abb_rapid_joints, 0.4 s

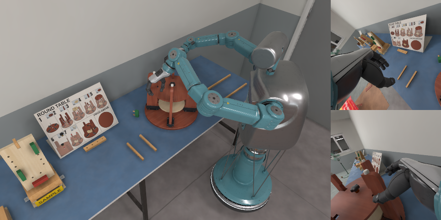R joints 102 55 -107 64 -6 46 156, 637 -277 281, -6 87 -49, 99 13 11, 81, tips 15 -2 124, 21 95 126, 4 95 125. L joints 115 18 -78 66 59 -104 75, 643 167 401, 0 0 -100, -82 -58 0, 40, tips 15 -19 124, 21 -74 126, 4 -74 125. Torso joints 257. Base. Camera 390 1117 1216, 15 -70 -70, -97 -22 2
T_ROB_R: MoveAbsJ [101.7,55.3,-107.0,63.6,-6.1,46.0,156.2], vmax, fine, tool0;
T_ROB_R: g_MoveTo 81.3;
T_ROB_R: Set_thumb [14.7,-1.7,124.2];
T_ROB_R: Set_index [20.9,94.7,125.6];
T_ROB_R: Set_middle [4.0,94.5,125.0];
T_ROB_L: MoveAbsJ [114.6,17.6,-78.2,66.3,58.9,-104.3,74.7], vmax, fine, tool0;
T_ROB_L: g_MoveTo 39.9;
T_ROB_L: Set_thumb [15.2,-19.4,124.1];
T_ROB_L: Set_index [20.9,-74.5,125.7];
T_ROB_L: Set_middle [3.8,-74.1,125.3];
Set_torso [256.6];
Set_base [0.0,0.0,0.0];

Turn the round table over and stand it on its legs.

T_ROB_R: MoveAbsJ [100.5,56.8,-103.2,65.5,-9.7,45.4,158.1], vmax, fine, tool0;
T_ROB_R: g_MoveTo 81.1;
T_ROB_R: Set_thumb [14.8,-1.7,124.2];
T_ROB_R: Set_middle [4.0,94.7,125.0];
T_ROB_L: MoveAbsJ [110.9,17.1,-69.8,68.2,51.6,-108.8,72.9], vmax, fine, tool0;
T_ROB_L: g_MoveTo 40.0;
T_ROB_L: Set_thumb [15.2,-19.0,124.5];
T_ROB_L: Set_index [20.8,-73.7,125.7];
T_ROB_L: Set_middle [3.8,-73.9,125.2];
Set_torso [237.1];
Set_base [-0.1,-0.1,0.0];
